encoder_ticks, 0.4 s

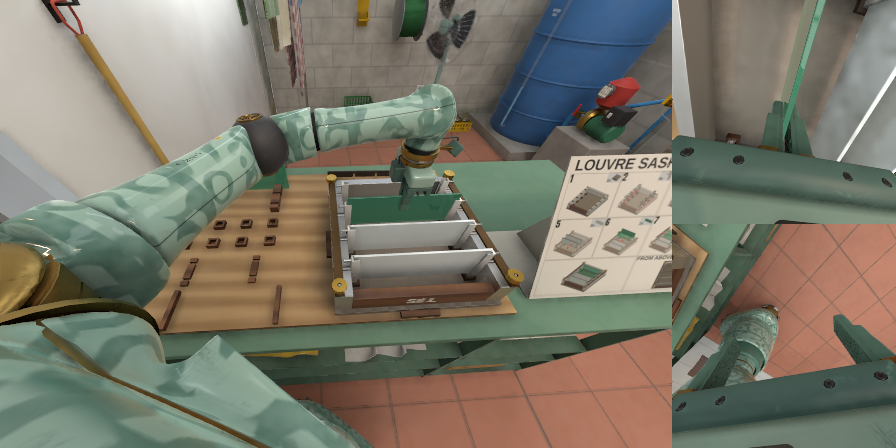R joints 161 72 -121 117 164 -133 92, 402 -363 1058, -1 -1 -100, -1 -100 1, 110. L joints 96 20 -79 74 120 -118 38, 604 108 873, 1 0 -100, -82 -57 0, 5. Torso joints 215. Base. Head 32 49. Camera 189 41 1245, 56 34 -75, 52 -85 0
3878,2872,675,3377,3912,538,3099,110,3140,2273,1154,2892,3413,704,2479,5,215,0,0,2048,2406,2603

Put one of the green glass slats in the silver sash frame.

3878,2872,675,3378,3912,538,3099,110,3126,2273,1155,2891,3395,716,2470,0,215,0,0,2048,2406,2603
